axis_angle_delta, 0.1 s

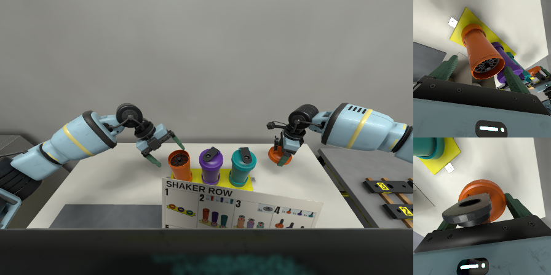R 483 -330 124, 0 0 -100, 95 -32 0, 95. L 437 144 177, -8 -47 -88, 44 -81 39, 104. Base. Camera 100 0 616, 71 0 -71, 0 -100 0

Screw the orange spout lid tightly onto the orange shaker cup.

right position: 1.8 2.8 5.6; rotation: 0.00 0.00 1.00 19.5; gripper: 7.8
left position: 0.2 1.5 -1.2; rotation: -0.59 0.55 0.59 21.1
base: 0.0 0.0 0.0
